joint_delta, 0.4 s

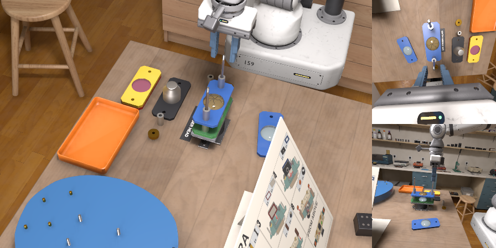R joints 7 6 103 0 73 -4, 457 -51 198, 0 0 -100, -4 -100 0, 32. Torso joints 400. Camera 1325 142 1011, -61 -19 -76, -32 95 2

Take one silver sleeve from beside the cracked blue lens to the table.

R501517558503424498500
